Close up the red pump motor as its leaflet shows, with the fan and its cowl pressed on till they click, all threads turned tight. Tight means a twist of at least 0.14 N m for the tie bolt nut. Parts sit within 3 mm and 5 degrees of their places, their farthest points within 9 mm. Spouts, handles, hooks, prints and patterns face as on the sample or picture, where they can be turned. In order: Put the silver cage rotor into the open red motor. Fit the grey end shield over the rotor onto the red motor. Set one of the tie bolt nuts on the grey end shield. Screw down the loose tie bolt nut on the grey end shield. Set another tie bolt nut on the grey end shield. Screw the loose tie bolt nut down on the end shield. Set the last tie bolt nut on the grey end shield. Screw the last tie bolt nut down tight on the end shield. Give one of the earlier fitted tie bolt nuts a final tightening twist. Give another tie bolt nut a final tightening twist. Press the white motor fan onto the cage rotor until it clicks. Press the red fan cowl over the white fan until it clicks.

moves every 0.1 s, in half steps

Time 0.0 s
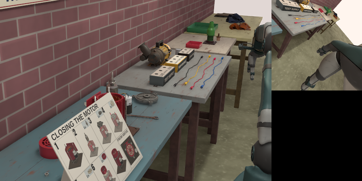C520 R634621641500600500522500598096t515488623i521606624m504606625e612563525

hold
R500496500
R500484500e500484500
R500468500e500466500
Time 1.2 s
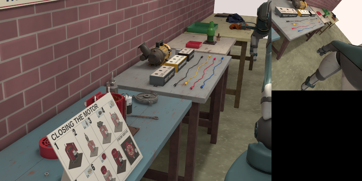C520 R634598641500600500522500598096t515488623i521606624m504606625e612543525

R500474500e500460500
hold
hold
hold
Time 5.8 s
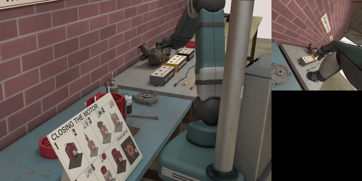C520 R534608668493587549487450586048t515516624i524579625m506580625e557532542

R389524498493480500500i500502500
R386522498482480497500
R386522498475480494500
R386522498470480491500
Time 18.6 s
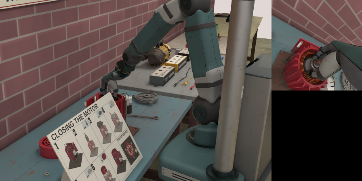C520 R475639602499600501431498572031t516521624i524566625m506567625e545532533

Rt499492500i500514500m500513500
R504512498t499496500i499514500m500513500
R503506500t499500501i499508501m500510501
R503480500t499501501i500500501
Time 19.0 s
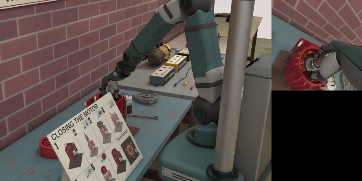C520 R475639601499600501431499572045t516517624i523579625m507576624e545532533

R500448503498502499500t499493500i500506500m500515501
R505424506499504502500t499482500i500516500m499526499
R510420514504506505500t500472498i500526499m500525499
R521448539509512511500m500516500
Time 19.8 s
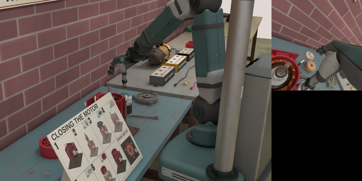C520 R483623620483597517449476583096t515488623i524606624m506607625e552530529

R539506576521522522500
R543508579518524523500
R544508584517524521500
R546508591512524518500
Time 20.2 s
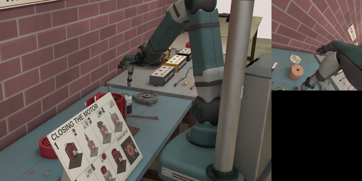C520 R490624635473591532466460585096t515488623i524606624m506606626e550531537

R548508599504524515500
R548510602498524513500
R548512602495524514500
R549516600495524514500
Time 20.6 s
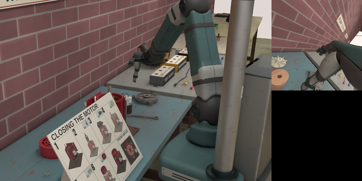C520 R500626659469588537488458590096t515488623i524606624m506606626e548536549

R549522600494522513500
R548530599494522513500
R545536595494520513500
R543546591494520513500
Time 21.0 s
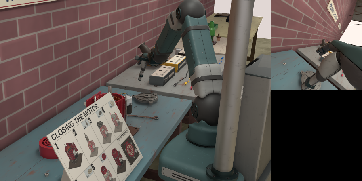C520 R509632680466586537506463593096t515488623i524606624m506606626e547544564

R542558586494518513500
R539572576490516510500
R532582566485514507500
R525592552479512505500
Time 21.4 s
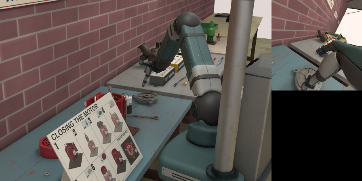C520 R516648695464587533519472594096t515488623i524606624m506606626e547557579

R520598538476510503500
R513588524477508501500
R508570510482506502500
R503540502490502500500
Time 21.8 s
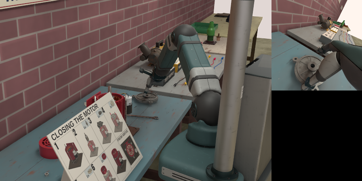C520 R518665699464591521524487596096t515488623i524606624m506606626e547570589

hold
R502500501500500500500
hold
hold
Ri499500500m500493500
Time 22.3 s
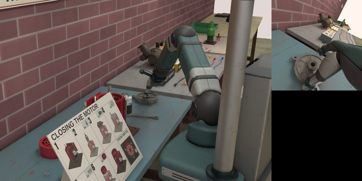C520 R518666699464591520524488596096t515488623i524606624m506606626e547571590

Ri496500500m498469495
Ri493500500m499446474
Ri493500499m500450456
Ri498500500m499471460
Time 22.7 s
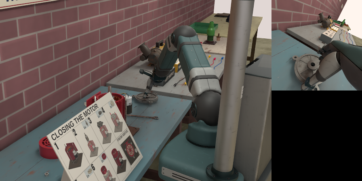C520 R518666699464591521524488596073t515488623i517605624m505548592e547571590

Ri498501499m500492476
Ri498500500m501497493
Rm501499495
hold
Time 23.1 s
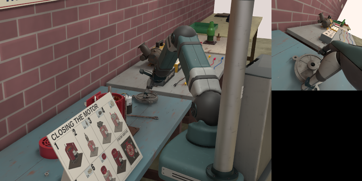C520 R518666699464591521524488596071t515488623i515605624m506543576e547571590

hold
hold
R496520499t500505501i500496501
R493540500502500501500t500511503i500493502m500500499
R494546501t500503501i500497501
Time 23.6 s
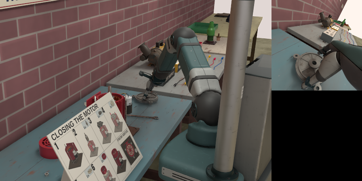C520 R517670699464591521524488596065t515492624i515601625m506543575e546574591

R500536500
R501520498
R500506500
hold
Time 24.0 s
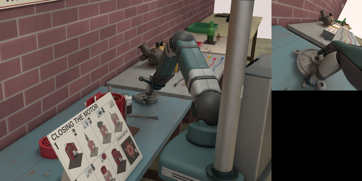C520 R517675699464591521524487596065t515492624i515601625m506543574e546577592

Rt500505500i500496500
hold
Ri500496500
Rt500504500i500496500
Rt500504500i500495500
Rt500504500i500501500
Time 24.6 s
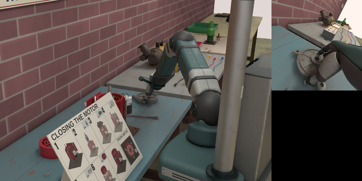C520 R517675699464591521524487596055t515499625i515595625m506543574e546577592

Rt500501500i500501500
Rt500512501i500485501m500500499
Rt501526500i502471500m500500497
Rt502537496i503461496
Rt501537496m500500497
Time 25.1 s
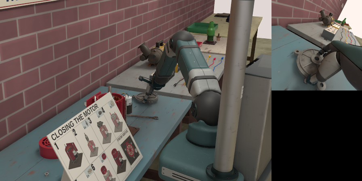C520 R517675699463591521524487596050t516503625i516593625m506543571e546577592

Rt501537495i502462496m500500497
Rm500500497
R500500500500500500500m500500497
hold
Rm500500497
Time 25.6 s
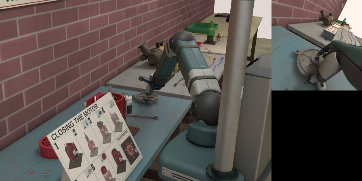C520 R517675699463591521524488596050t515503625i515593625m506544567e546577592

R500500500499496494500
R500498500496490488500m500500497
R500498500495484482500
R500498500498482479500
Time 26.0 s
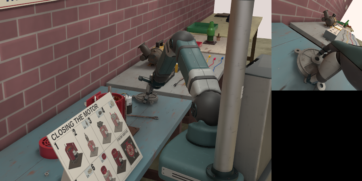C520 R517675699468593518519488597050t516503625i514593625m506544564e546577592

R500498500498480479500m500501499
R499498502499478477500
R500498500501478478500
R500498500501480481500
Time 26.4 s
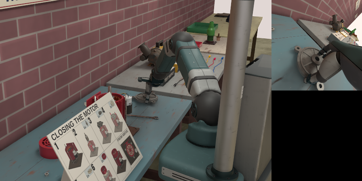C520 R518675699481597513502487599051t516503625i514593625m506544563e545578593

R503498500501484484500
R503498500501488488500
hold
R502500501501498498500
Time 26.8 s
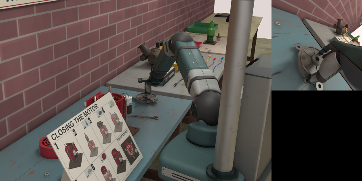C520 R518675699490599511490488599051t516503625i514593625m506545563e545578593

Rt500537495
hold
R501498498
R501492498
R501484498
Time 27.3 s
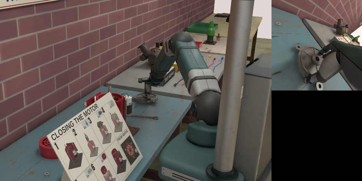C520 R518674699490599511490488599051t516503625i514593625m506545563e545578593

R500472500
R500460497
R496454485503498500500
R490452469503496500500
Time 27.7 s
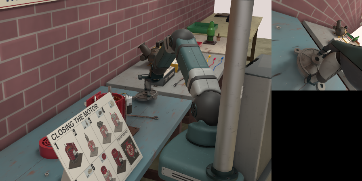C520 R518669698490599511489488599051t514503625i514593625m506545563e545573591

R481442450503494500500
R476434437500494500500
R471430426500492500500
R469430419500492500500
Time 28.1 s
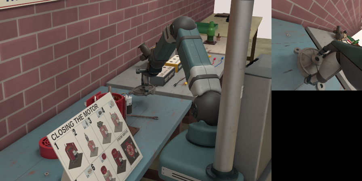C520 R513657685490599511484488598051t514503625i514593625m506545563e545560581

R465428414500490500500
R466428413500490500500
R464430411500490500500
R466432413500490500500
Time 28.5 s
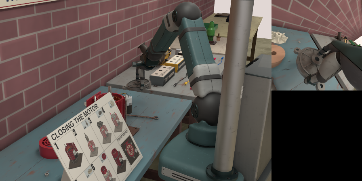C520 R506643667489599510478488597051t514502625i514593625m506545563e545545565

R464432411500488500500
R463430413500488500500
R463430413500488500500
R463432413500486500500
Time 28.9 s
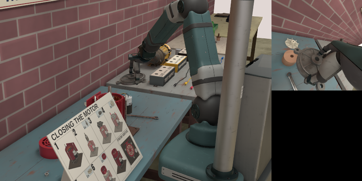C520 R499630649489599509469488594051t514502625i515593625m506545563e547536549

R463434410500486500500
R463434410500486500500
R461436409500484500500
R462440408500482500500
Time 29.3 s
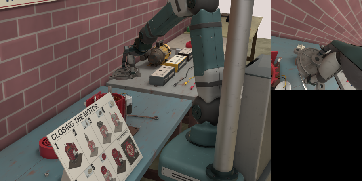C520 R491618630488599508459488590051t514502625i515593625m506545563e552530532

R459444405500482500500
R460448404500480500500
R461462406500480500500
R462476412499482502500
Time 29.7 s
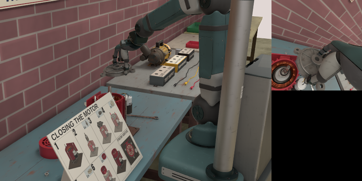C520 R484608610488599506447488584051t514502625i515593625m506545563e559528519

R468498427499484502500
R476516444502486501500
R484532464
R489536480500496500500
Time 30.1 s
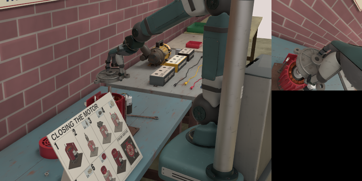C520 R479611599487599505439488578051t514502625i515592625m506545563e562528516

R494522491
hold
R501494498
R501494498502500501500
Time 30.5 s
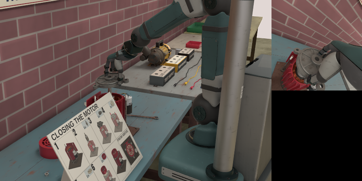C520 R478616597487599504438489578051t514502625i515592625m506545563e560528517

hold
R503496500
R503508500500504503500
R503522500499506504500
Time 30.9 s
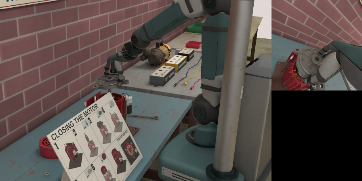C520 R478617597486599504439489578051t514502625i515592625m506545563e560528518

R502522501499504504500
R502516501500502503500
R503512500
R503510500
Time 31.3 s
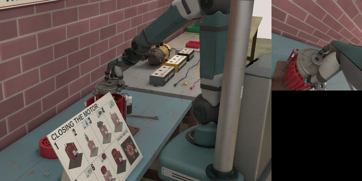C520 R478622597485599503441488580051t514502625i515592625m506545563e558529520

R502510501
R502510501
R503510500
R501514498500500500500t502528498i502472499
